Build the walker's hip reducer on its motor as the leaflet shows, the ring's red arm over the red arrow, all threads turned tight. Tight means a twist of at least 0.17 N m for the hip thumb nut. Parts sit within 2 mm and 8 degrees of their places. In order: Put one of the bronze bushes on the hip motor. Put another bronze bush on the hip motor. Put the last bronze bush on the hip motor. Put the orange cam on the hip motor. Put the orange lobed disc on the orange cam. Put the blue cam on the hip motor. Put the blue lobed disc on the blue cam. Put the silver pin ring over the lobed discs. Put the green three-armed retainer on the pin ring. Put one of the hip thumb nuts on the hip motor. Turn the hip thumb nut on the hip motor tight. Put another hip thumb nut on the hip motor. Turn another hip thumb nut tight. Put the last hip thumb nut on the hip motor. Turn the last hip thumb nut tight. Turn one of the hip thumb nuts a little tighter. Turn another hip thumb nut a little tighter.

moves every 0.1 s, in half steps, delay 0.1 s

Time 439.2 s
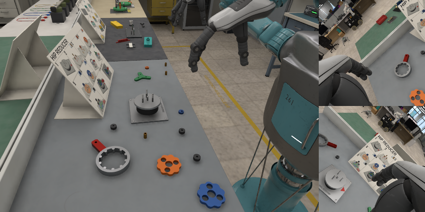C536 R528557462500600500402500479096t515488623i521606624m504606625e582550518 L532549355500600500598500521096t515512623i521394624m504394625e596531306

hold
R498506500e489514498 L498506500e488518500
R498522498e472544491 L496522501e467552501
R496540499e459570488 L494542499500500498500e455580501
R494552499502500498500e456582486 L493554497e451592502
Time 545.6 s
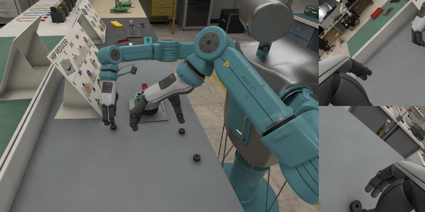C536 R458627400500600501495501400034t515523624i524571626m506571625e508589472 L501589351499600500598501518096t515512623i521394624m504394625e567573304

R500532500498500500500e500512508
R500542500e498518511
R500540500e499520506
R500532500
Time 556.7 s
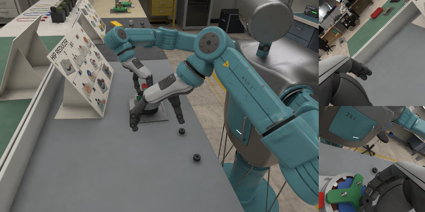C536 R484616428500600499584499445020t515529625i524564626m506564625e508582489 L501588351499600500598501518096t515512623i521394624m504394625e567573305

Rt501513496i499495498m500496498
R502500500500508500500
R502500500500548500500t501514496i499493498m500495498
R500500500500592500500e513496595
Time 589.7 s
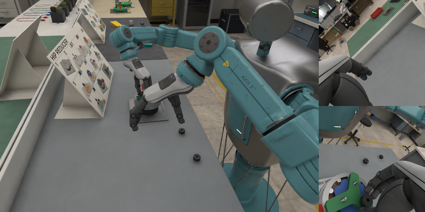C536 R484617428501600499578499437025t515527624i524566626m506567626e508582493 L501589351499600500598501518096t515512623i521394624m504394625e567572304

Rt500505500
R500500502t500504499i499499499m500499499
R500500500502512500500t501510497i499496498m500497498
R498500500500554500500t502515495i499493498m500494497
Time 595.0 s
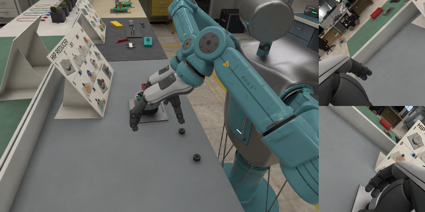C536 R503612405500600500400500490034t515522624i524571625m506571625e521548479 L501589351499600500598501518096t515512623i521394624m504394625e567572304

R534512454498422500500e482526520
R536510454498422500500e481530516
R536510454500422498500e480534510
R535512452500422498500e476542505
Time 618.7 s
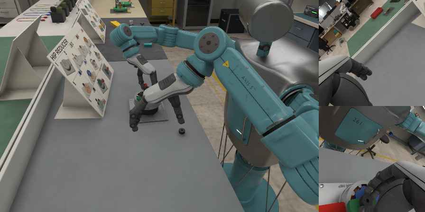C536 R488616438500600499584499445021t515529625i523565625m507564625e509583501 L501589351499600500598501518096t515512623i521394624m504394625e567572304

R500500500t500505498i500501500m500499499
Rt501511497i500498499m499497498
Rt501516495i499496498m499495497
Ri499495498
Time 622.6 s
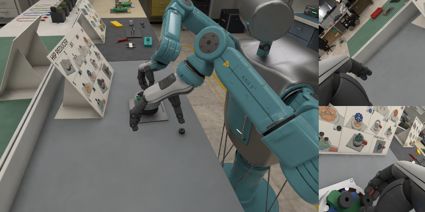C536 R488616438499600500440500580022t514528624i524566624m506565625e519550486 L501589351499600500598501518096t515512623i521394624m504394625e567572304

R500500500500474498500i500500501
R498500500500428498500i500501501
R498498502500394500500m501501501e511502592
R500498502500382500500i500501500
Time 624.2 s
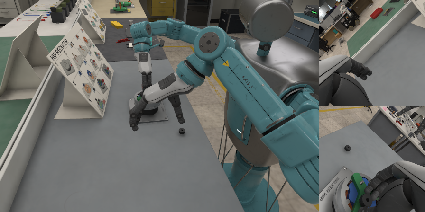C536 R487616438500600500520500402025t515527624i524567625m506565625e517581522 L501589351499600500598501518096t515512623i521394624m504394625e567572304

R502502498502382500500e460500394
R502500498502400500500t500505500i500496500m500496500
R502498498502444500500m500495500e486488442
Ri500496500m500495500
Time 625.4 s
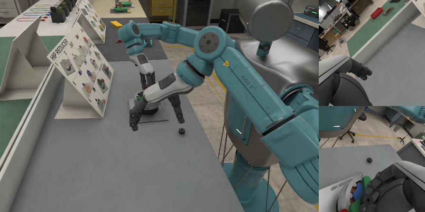C536 R488616438500600501536501407016t515532624i523563625m507562625e514581517 L501588351499600500598501518096t515512623i521394624m504394625e567572304

R500500500498608500500t502514496i499493498m499494498
R500500500498600500500e538454547
R500500500498596498500
R500500500498596500500
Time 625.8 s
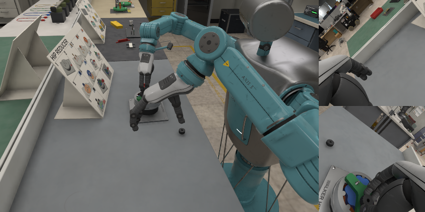C536 R488616438500600501462501408015t515532624i523562625m506561624e522573527 L501589351499600500598501518096t515512623i521394624m504394625e567573304

R500500500500596500500
R500500498500596500500
R500500498500600500500e488452449
R498500500498608500500
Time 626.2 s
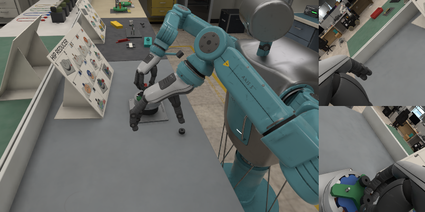C536 R488616438500600501411501455015t515532624i523562625m506562625e522564522 L501588351499600500598501518096t515512623i521394624m504394625e567572304

R498500500500614500500e479450406
R498500500500618500500e481452387
R498500500500620500500e487460384
R500500500500620500500e492472389
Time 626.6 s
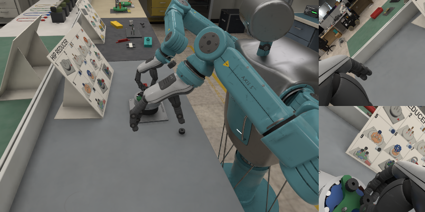C536 R488616438500600500404500528015t515531624i523562625m506561624e519556506 L501589351499600500598501518096t515512623i521394624m504394625e567572304

R500500500502610500500t501513496m500496498e502474400
R500500500502570500500i500495498m500497498
hold
R500500502500504500500
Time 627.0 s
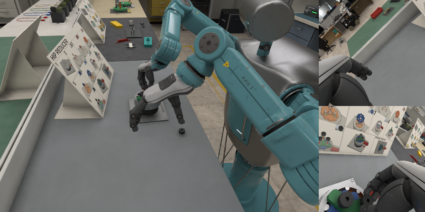C536 R488616438500600500439500580015t514531624i524562625m506562624e518551487 L501589351499600500598501518096t515512623i521394624m504394625e567572304

Rt502514496i499494499m500495499
R500500500t502515496
Ri498494498m500495498
hold
hold
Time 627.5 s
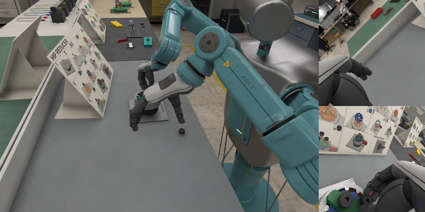C536 R488616438500600500440499580015t514531624i524562625m506561624e518551486 L501589351499600500598501518096t515512623i521394624m504394625e567572304

R500500500500500500500
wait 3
Rt502514496
Rt501507498i500497499m500498499
Rt500499500i500501500m500501500
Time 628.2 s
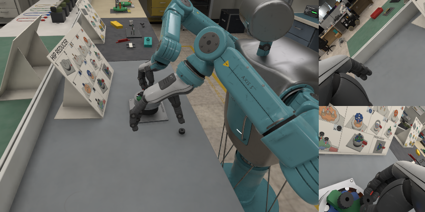C536 R488616438500600500440499580018t514530624i524563625m506563624e518551486 L501589351499600500598501518096t515512623i521394624m504394625e567572304

hold
Rt500498500i500502500m500502500
Rt500498500i500502500m500502500
Rt500497500i500503500m500503500
Rt500498500i500501500m500502500
Rt501498500i500501500
R500500500500470498500m500501501
R498500500500422498500i500501501m500501501
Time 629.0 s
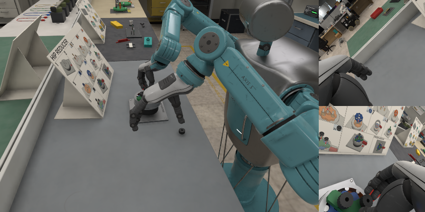C536 R488616438500600500433500575025t515526624i524566625m506566625e518551488 L501589351499600500598501518096t515512623i521394624m504394625e567572304

R498500502500392500500e511502596
R500500502498384500500i500501500m500501500
R500500500498382500500e517530615
R500500500500382500500
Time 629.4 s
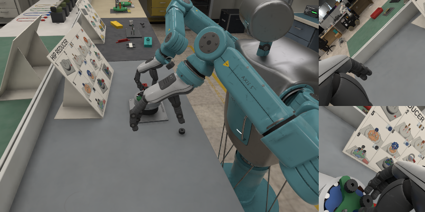C536 R488616438500600500400500501026t515526624i524567625m506567625e521554510 L501588351499600500598501518096t515512623i521394624m504394625e567572304

R500500502500388500500
R500500500500394498500e517548574
R498500500498400498500
R498498500498406500500
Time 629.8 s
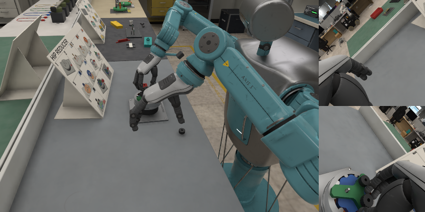C536 R488616438500600501429501429026t515526624i523567625m506567625e524564526 L501589351499600500598501518096t515512623i521394624m504394625e567572304

R498500498498410500500e486562513
R498500498500406500500e470582494
R498502500500398498500e461580471
R500504500500390498500
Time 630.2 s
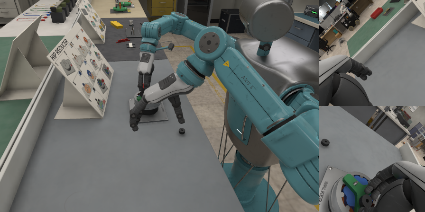C536 R487616438500600500491500400025t515526624i524567625m506565624e519579525 L501589351499600500598501518096t515512623i521394624m504394625e567572304

R502504498502386500500m501503501
R501504496502382500500
R501502496502380500500m501502501e464496395
R502500498502402500500t500505500i500496500m500495500
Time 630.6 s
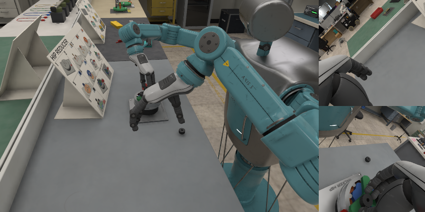C536 R487616438500600499561499421026t515526624i524567625m506567625e512584512 L501589351499600500598501518096t515512623i521394624m504394625e567572304

R502498500502450502500
R502500502502486502500t500505500i500496500
R500500502t500503499i500501500m500500499
Rt501507498i500499499m500498499
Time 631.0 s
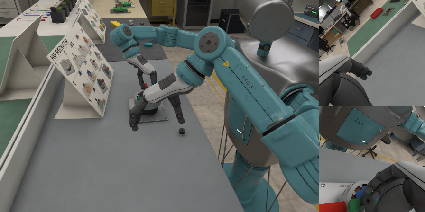C536 R488616438500600499584500445019t514530625i524564625m506563625e509583501 L501589351499600500598501518096t515512623i521394624m504394625e567572304

R500500500502500500500t502512496i499496498m500496497
R500500500502522500500t502512496m500495498
R500500500500566500500t502513496i499495499e517496566
R502500502500602500500
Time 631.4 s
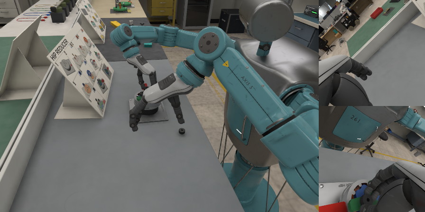C536 R487616438500600501576500435016t515532624i523563624m507562624e509583502 L500589351499600500598501518096t515512623i521394624m504394625e567572304

R502500502500616500500t502513496i499494499m499495499
R502500500500616500500e544478587
R500498500498608500500
R498502500498600500500t503512497i500496499m500496499e538454545
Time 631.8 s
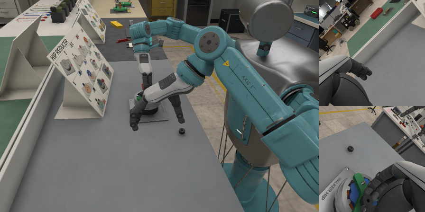C536 R488616438500600501494501400016t514532624i523562625m506562625e519578524 L501588351499600500598501518096t515512623i521394624m504394625e567573304

R498502500498596500500t503510498i500497499
R500502500500596500500t502512497i499496499
R500500498500596500500t502513496i499495498m500495498
R500500498500598500500i499494498m499494497
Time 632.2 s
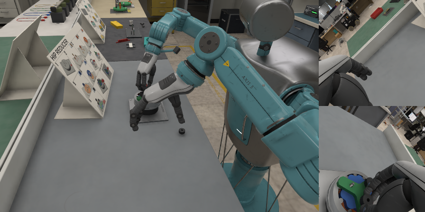C536 R488616438500600501431501428016t514532624i524563625m507562625e523569526 L501589351499600500598501518096t515512623i521394624m504394625e567572304

R500500498498600500500e488454449
R498500498498608500500
R498500500500616500500
R498500500502618500500e480454390
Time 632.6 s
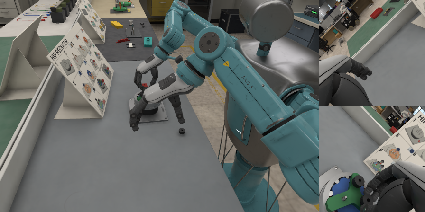C536 R488616438500600500401500487015t514532624i524562625m506561624e520561517 L501589351499600500598501518096t515512623i521394624m504394625e567573304

R498500500502618500500e487458386
R498500500502620500500e494468389
R500500500502610500500e506468397
R500500500502566502500
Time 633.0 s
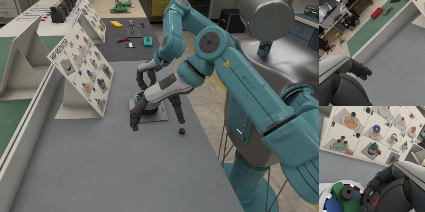C536 R488616438500600499425501567015t514531624i524562624m506561624e518553494 L501589351499600500598501518096t515512623i521394624m504394625e567572304

R500498502502524500500e507488474
R500500502
Rt503514496m500496499
R500500500500500500500
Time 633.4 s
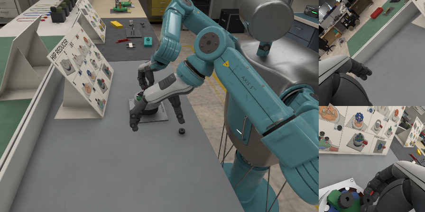C536 R488616438500600500440500580015t514531624i524562624m506561624e519550486 L501589351499600500598501518096t515512623i521394624m504394625e567573304

hold
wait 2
R500500500500500500500
hold
hold
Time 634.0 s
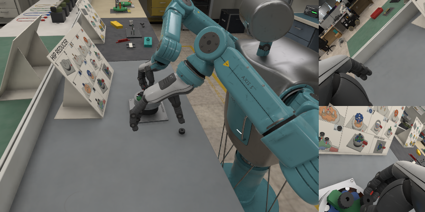C536 R488616438499600500440499580015t514532624i524562624m506561624e519550486 L501589351499600500598501518096t515512623i521394624m504394625e567572304

hold
Rt503513496i499496499
Rt501506498i499498499m500498499
Rt500499500i500500499m500501500
Ri500501500
Rt500498500i500502500m500502500
Rt500498500i500502500m500502500
Ri500502500m500502500
Ri500501500m500502500
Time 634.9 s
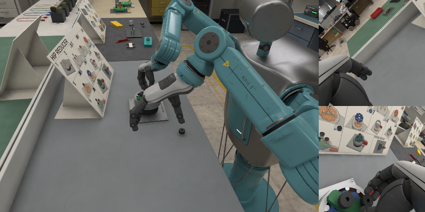C536 R488616438499600500440500580021t513528624i524565624m506564625e519550486 L501589351499600500598501518096t515512623i521394624m504394625e567572304

R500500500500498500500t501498500m500502500
R500500500500466498500i500501501
R498500502500420498500i500502501m501502501
R499500504500390500500e511504596
R500500502500382500500t501500500
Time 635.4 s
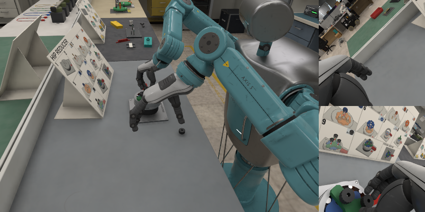C536 R488617438500600500414500551025t514527624i524567625m506567625e520550498 L501589351499600500598501518096t515512623i521394624m504394625e567573304

R502500500500382500500e516532609
R500500500500384498500
R500500500500388498500e519548594
R498500500498396500500
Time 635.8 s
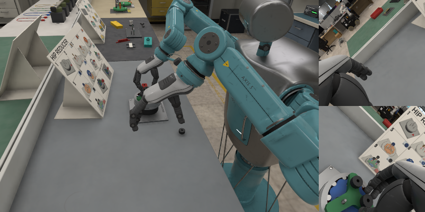C536 R488616438501600501405501468026t515527624i524567625m507567626e523559520 L501589351499600500598501518096t515512623i521394624m504394625e567573304

R498500500498402500500
R498500500498406498500
R498500498498408498500e484566511
R498500498500404500500e468584492
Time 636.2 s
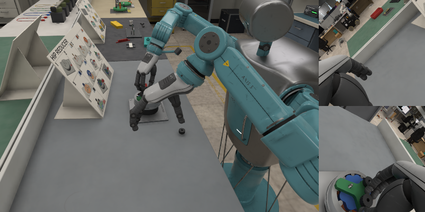C536 R488616438500600501443501418025t515527624i524566625m507567626e524566527 L501588351499600500598501518096t515512623i521394624m504394625e567573304

R498502500500398500500
R502504498500392498500
R503504495502386500500
R502504498502382500500m500504501
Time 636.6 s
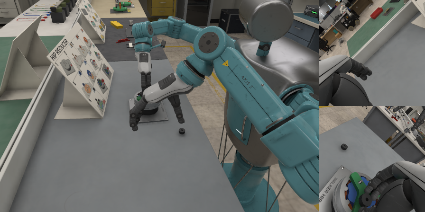C536 R487616438500600500524500403025t515527624i524567625m506565625e515582518 L501588351499600500598501518096t515512623i521394624m504394625e567573304

R502502498502380500500e462502391
R502500498502406500500t500504501i500495500m500495500
R502500498502452500500
Rt500504500
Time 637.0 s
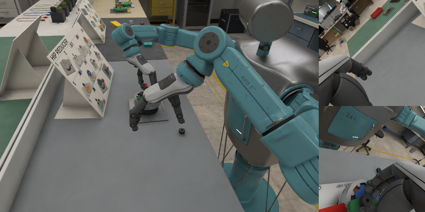C536 R488616438501600499583499444022t515528624i524565625m506565626e509583501 L501589351499600500598501518096t515512623i521394624m504394625e567572304

Ri500499499m500499499
R500500500502528502500t501508497i499497498m500498498
R500500500502574502500t502513496i499494498m499495497e518494570
R500500502500606502500t502514496
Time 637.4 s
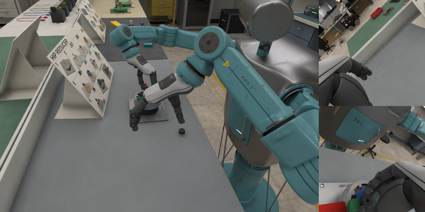C536 R487616438500600500575500434017t514530624i524563625m506562624e511582507 L501589351499600500598501518096t515512623i521394624m504394625e567573304

R500500502500616500500t503514496i499493499m500496499e543484601
R502500502498614500500i499492498m500496499
R500500500498606500500m500495499e541466563
R500502500498600498500e537454543
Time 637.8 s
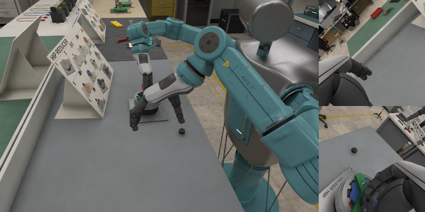C536 R488616438499600501512501401015t513532624i524562625m507561624e517579522 L501589351499600500598501518096t515512623i521394624m504394625e567573304

R500502500500596498500t505514496
R502502500500596498500t505512496i499494498m500497498
R502500500500596500500m500496498
R502500500500596500500t505512497m500497499
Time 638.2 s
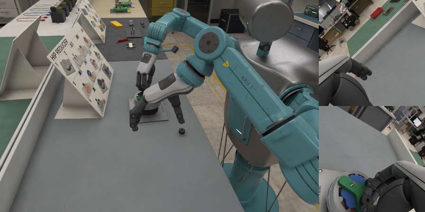C536 R488617438501600500436500423015t513532624i524562625m506561624e523568527 L501589351499600500598501518096t515512623i521394624m504394625e567573304

R502500498500600500500t505513497i498493498m499495499e486452444
R502500498502610500500t505513496
R500500498502616500500
R500500498502618502500t504512496m500496498e481452386
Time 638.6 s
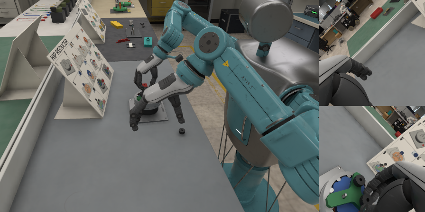C536 R488617438501600499401501489015t514532624i523563625m506560624e519559512 L501589351499600500598501518096t515512623i521394624m504394625e567573305

R500500498502618502500e487458378
R500500498502620500500e491474385
R500500498502606500500t504514496e502476402
R500498498502562500500
